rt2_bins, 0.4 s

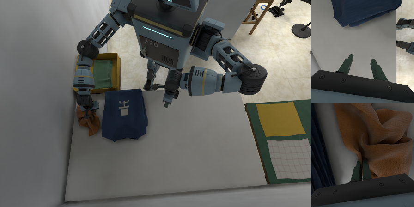R 568 -288 34, 4 -8 -100, 65 -76 8, 5. L 354 194 290, 13 1 -99, -98 -11 -13, 52. Base. Camera 679 267 1114, -32 -15 -94, -45 89 1

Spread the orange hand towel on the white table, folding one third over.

0 130 127 163 129 127 130 255 128 128 128 128 128 128 135 128 128 128
